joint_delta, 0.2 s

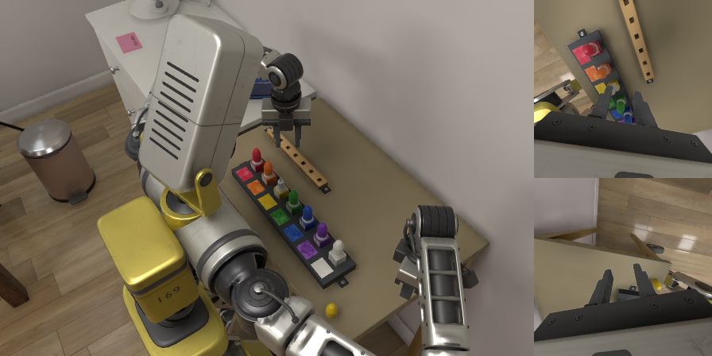R joints 92 75 -77 124 -81 102 118, 340 -300 131, 0 0 -100, -92 -39 0, 37. L joints 111 43 -91 119 110 -94 -51, 352 136 171, 0 -1 -100, 80 -60 0, 37. Torso joints 354. Base. Camera -85 -517 962, 32 56 -76, 83 -55 -6

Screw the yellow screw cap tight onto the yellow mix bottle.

R500500500500500501500500 L497611493497480464489500 B500500500
